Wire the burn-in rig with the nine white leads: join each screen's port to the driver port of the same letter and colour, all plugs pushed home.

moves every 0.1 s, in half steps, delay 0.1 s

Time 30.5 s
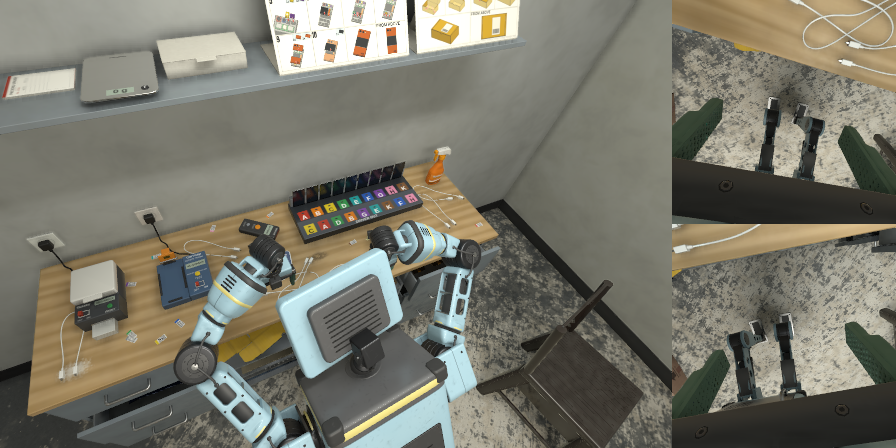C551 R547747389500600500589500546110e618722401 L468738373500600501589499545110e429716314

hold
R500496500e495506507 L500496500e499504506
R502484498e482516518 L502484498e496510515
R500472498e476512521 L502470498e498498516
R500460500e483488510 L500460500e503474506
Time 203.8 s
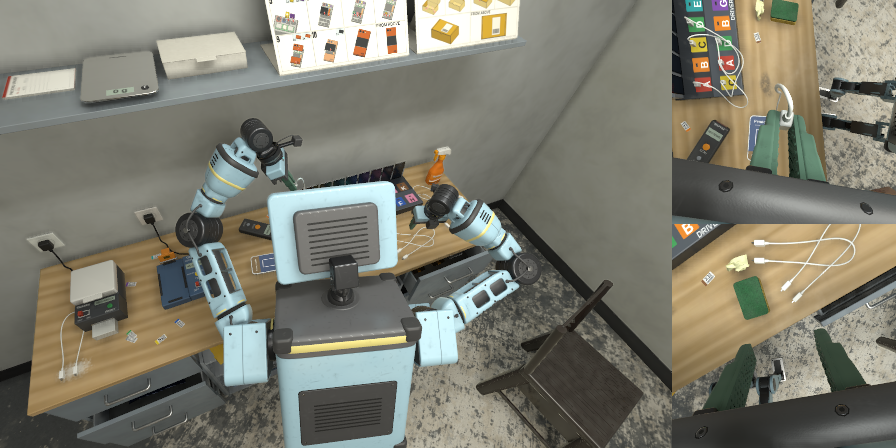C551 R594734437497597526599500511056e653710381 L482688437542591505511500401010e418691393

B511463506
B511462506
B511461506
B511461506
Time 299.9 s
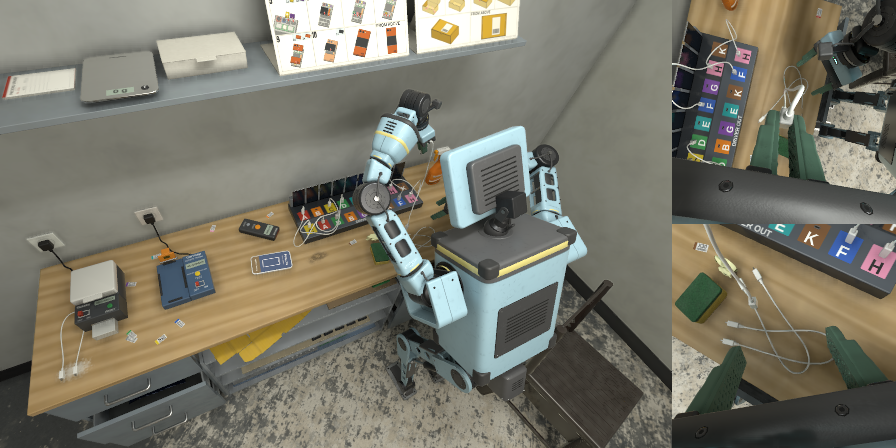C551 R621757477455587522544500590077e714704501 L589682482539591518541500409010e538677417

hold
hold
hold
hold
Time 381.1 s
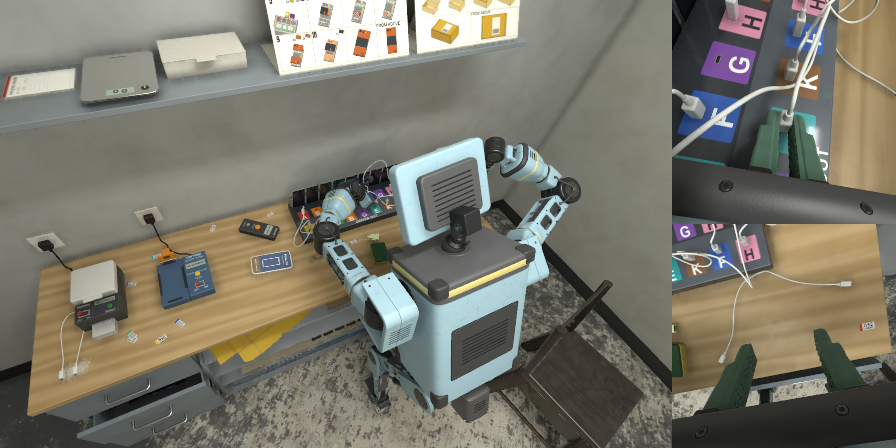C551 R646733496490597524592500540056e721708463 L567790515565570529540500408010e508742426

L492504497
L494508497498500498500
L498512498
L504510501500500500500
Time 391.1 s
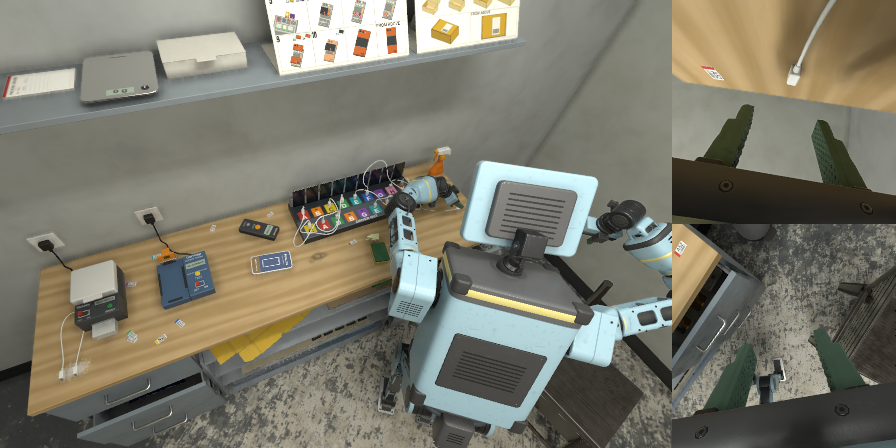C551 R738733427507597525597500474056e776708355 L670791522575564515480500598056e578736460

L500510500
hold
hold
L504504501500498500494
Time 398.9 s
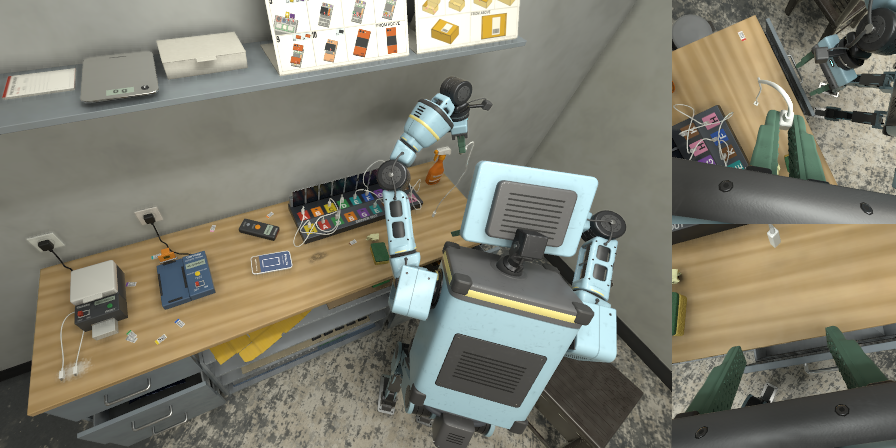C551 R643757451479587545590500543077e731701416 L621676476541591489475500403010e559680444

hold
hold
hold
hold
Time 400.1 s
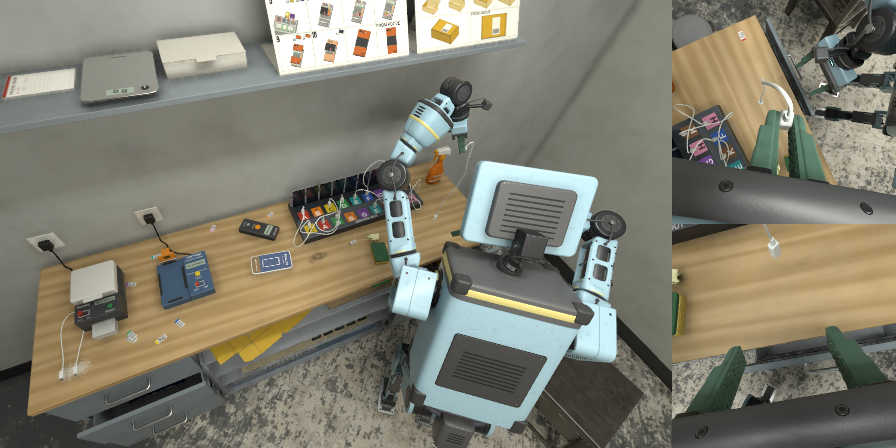C551 R643757451479587545590500543077e731701416 L621676476541591489475500403010e559680444

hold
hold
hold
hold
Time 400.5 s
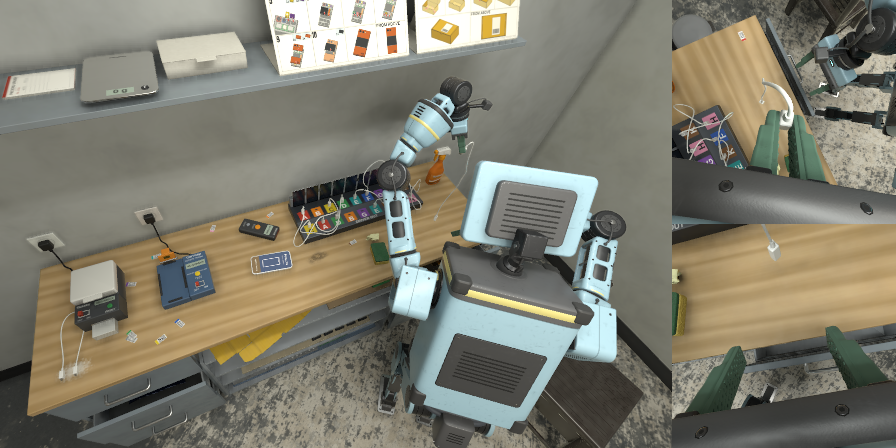C551 R643757451479587545590500543077e731701416 L621676476541591489475500403010e559680444

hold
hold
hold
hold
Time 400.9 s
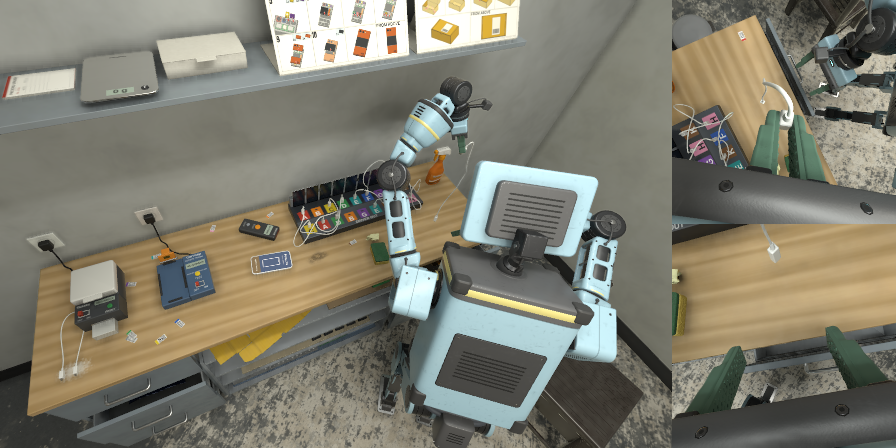C551 R643757451479587545590500543077e731701416 L621676476541591489475500403010e559680444

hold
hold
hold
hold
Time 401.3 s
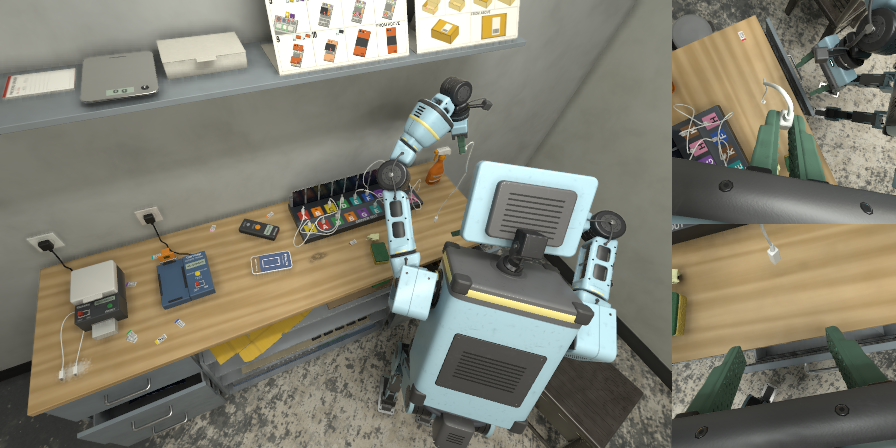C551 R643757451479587545590500543077e731701416 L621676476541591489475500403010e559680444

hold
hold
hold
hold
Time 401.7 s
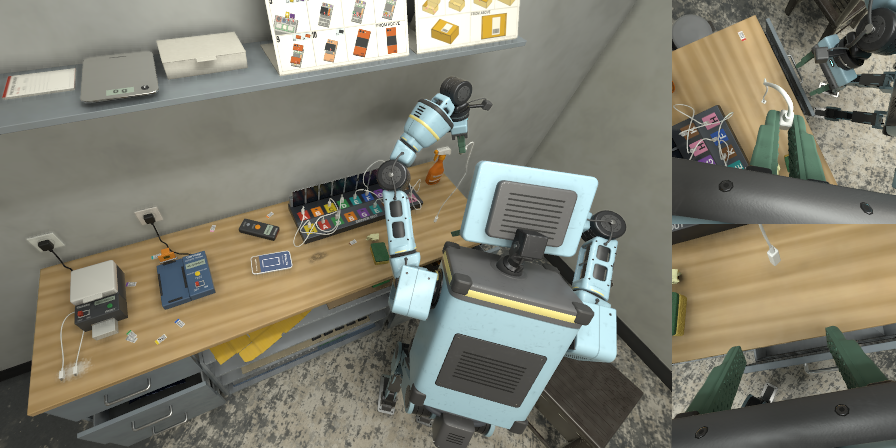C551 R643757451479587545590500543077e731701416 L621676476541591489475500403010e559680444

R499504506500496500500
R496508515502490502497
R493516527502482502500
R491522537500476502500
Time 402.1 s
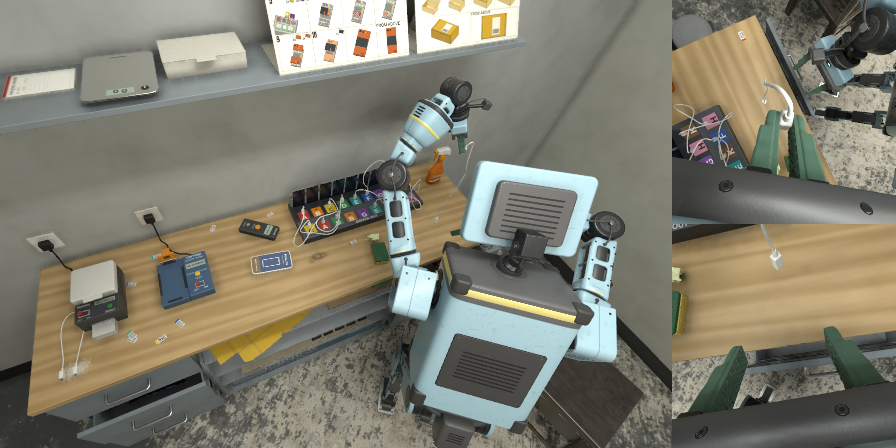C551 R642759453476586544588500547074e731702416 L621676476541591489475500403010e559680444

R489526544502470504500
R488528546504468503497
R488528548504470503500
R488528546504470503500
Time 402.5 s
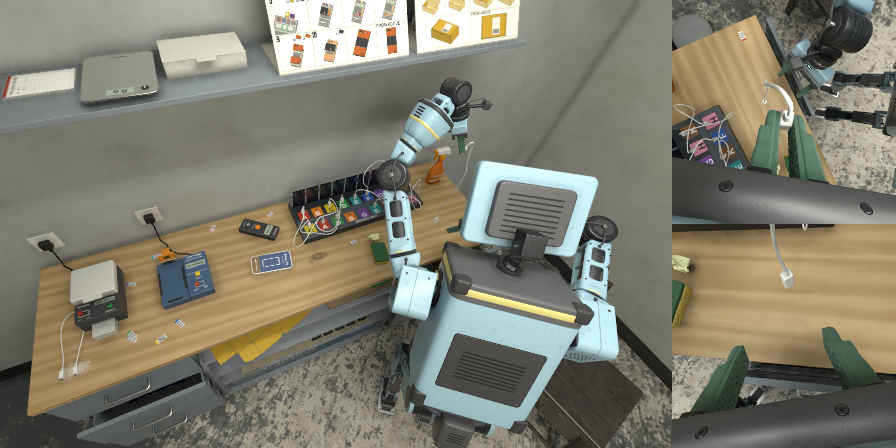C551 R640764463465585539575501566071e733710418 L621676477541591489475500403010e559680444

R489526544507470505500e499532506
R491524539507474505500
R494518531506480503500
R494512519504488501497
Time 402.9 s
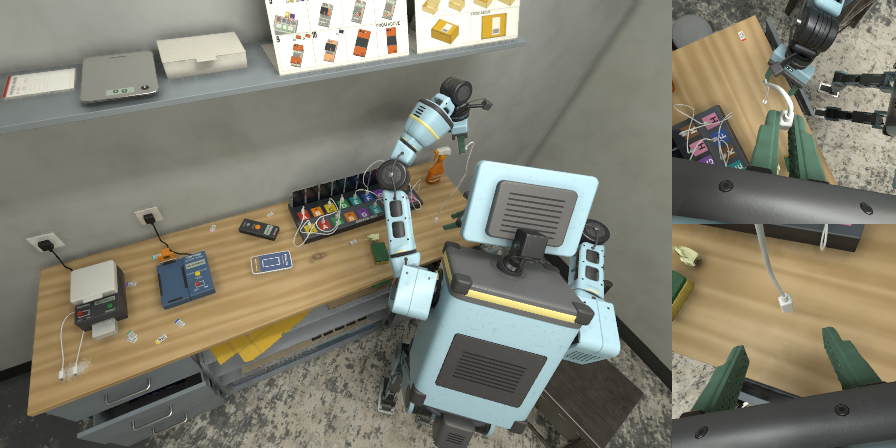C551 R638770472454582533560501580071e732718419 L621676476541591489475500403010e559680444

R497504508502494502500
hold
hold
hold
hold
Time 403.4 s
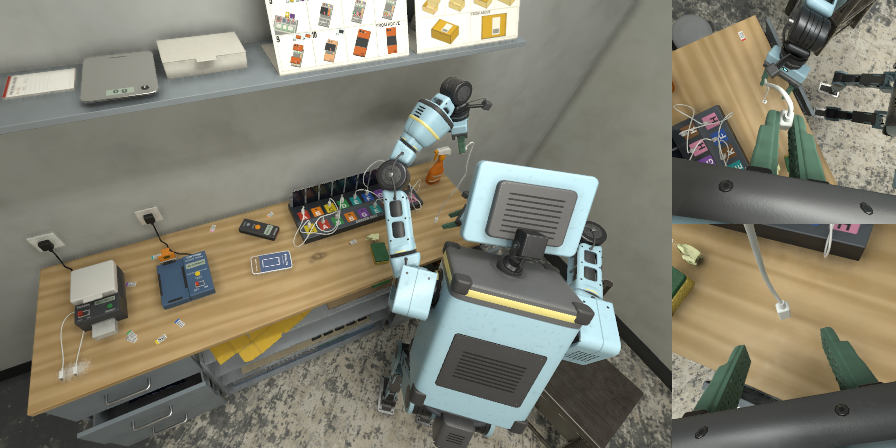C551 R637771474452582533556500583068e732720420 L621676477541591489475500403010e559680444

hold
R497506504498498500495
R491512509498494500482
R486522514496490500500
R482528518494486503489
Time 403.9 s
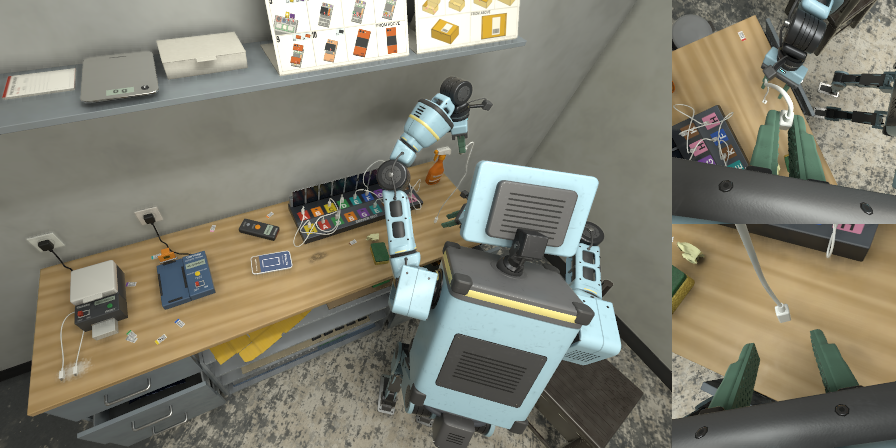C551 R636773475451582530554501584050e731722420 L621676476541591489475500403010e559680444

R480526519494488503500
R478518519496492502491
R478510515
R479506511500498500496
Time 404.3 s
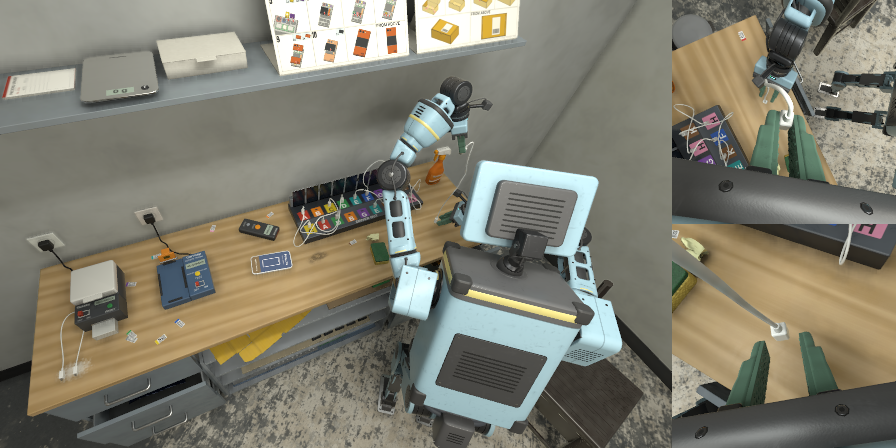C551 R631778479448582523547505588029e725728423 L621676477541591489475500403010e559680444

R483500508
R491500505
R496500502
hold
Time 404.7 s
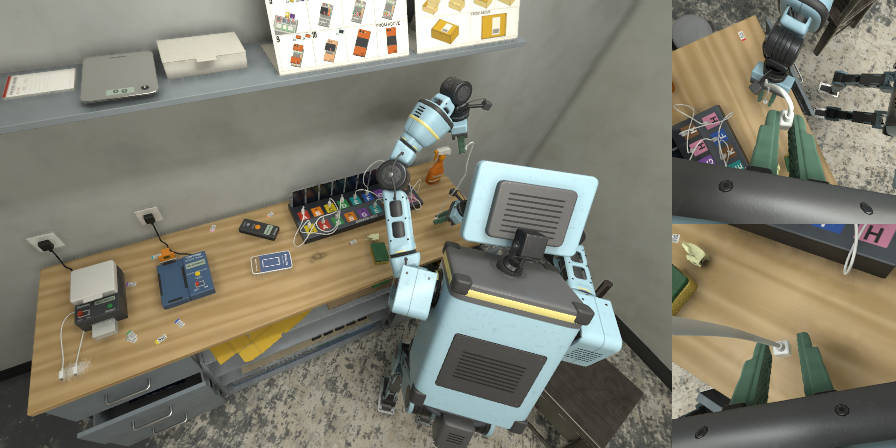C551 R628778481448582523546505589025e721729424 L621676476541591489475500403010e559680444

hold
R500500500500500500493
hold
hold
hold
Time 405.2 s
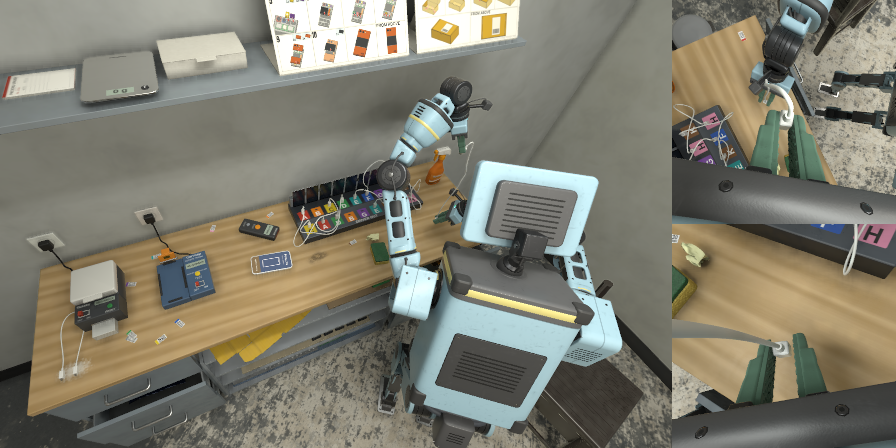C551 R628778481448582523546505588018e721729424 L621676476541591489475500403010e559680444

R500500500500500500482
hold
hold
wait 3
B501500503
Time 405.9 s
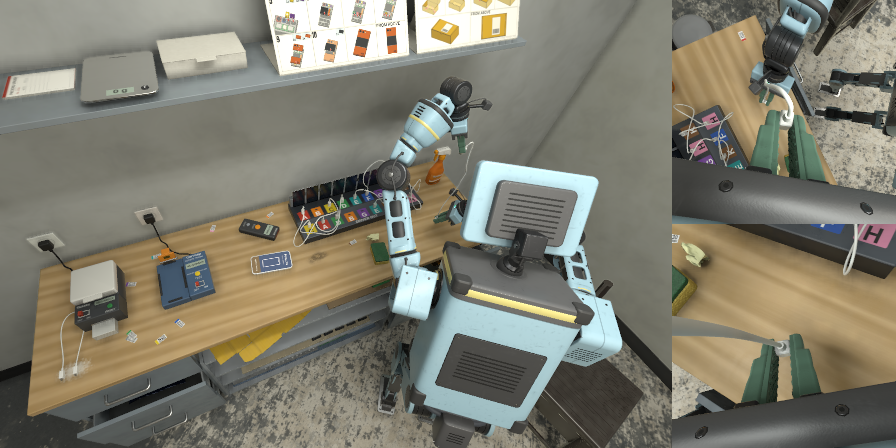C551 R628778481448582523546505588013e721729424 L621676477541591489475500403010e559680444

B503500512
B506501524
B510501536
B513501547
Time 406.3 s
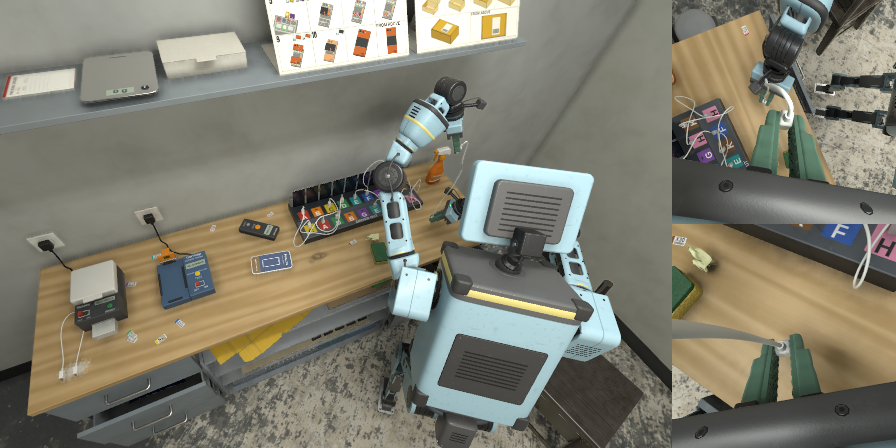C551 R622778482446582520542505591013e718729429 L615676477541591491480500402010e555680443

B516501557
B518502565
B519502571
B519502574
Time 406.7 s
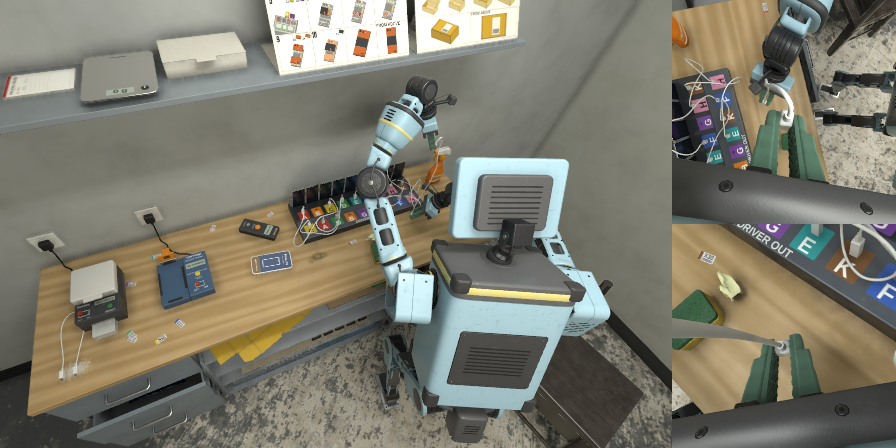C551 R598778486444582510525505597013e704729449 L592676480542591499498500400010e541680435

B520503576
B520503575
B519502571
B517502566
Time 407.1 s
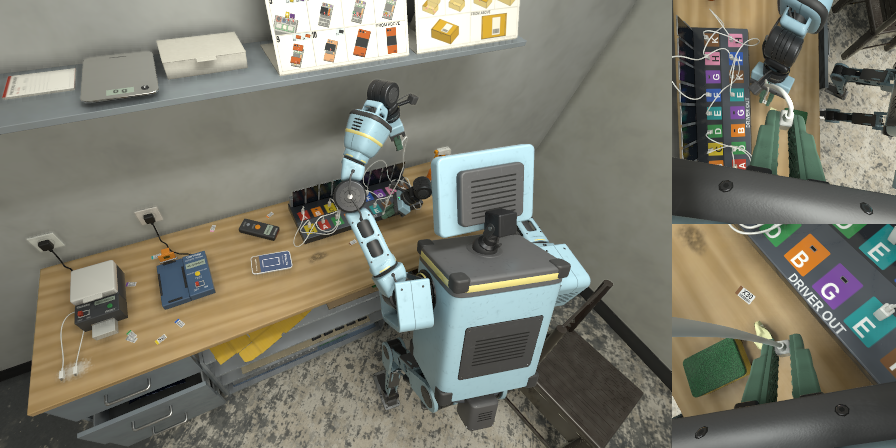C551 R567778483443582497502505600013e679729472 L562676476542591508521500402010e523680421

B516502558
B513501550
B510500540
B507500528
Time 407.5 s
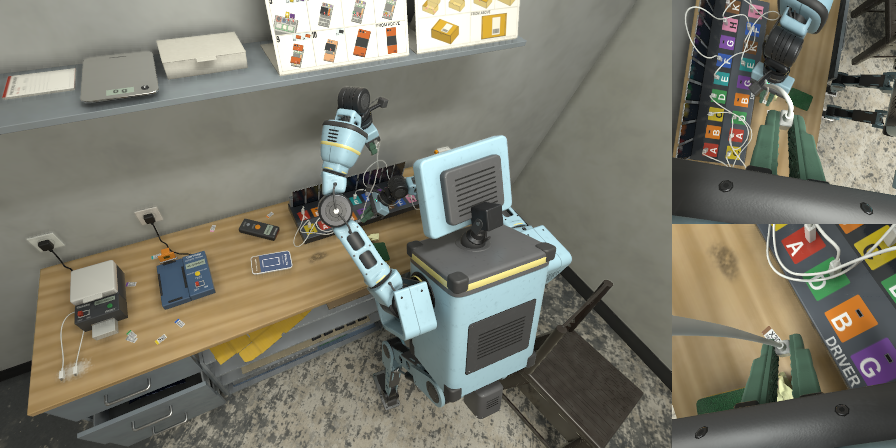C551 R545778477444582487485505599013e656729485 L542676469540591515537499407010e512680407

B504500515
hold
hold
hold
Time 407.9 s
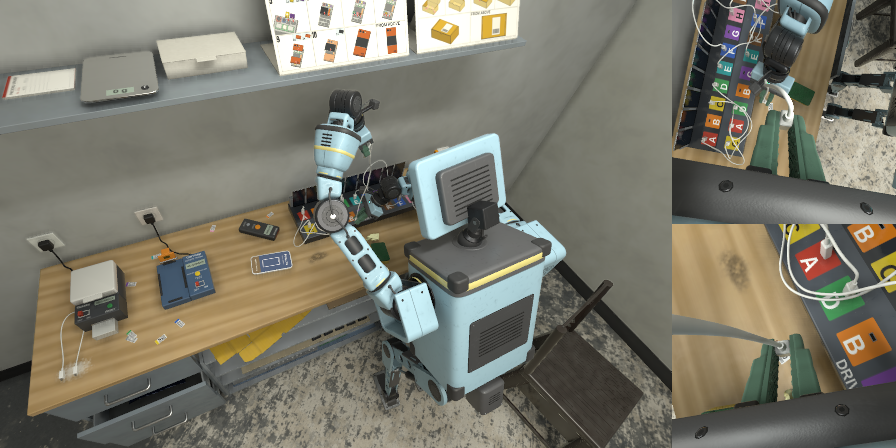C551 R541778475445582485481505598013e648729489 L537676467539591517541499409010e509680403

hold
hold
R509498509500506498500 L503504506
R521496520500512496500 L508510513
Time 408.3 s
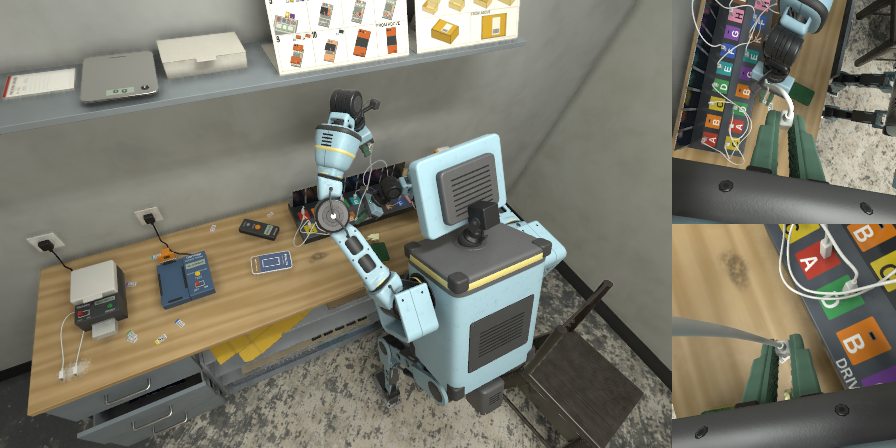C551 R541778475445582485482505598013e648729489 L538676467539591517540500409010e509680403

R537494536501520492500 L515516522502500500500
R553492552501528490500 L518522530
R569488566501536490500e554466515 L523530537502498500500
R578488575501542488500e560460513 L528534545504498500500
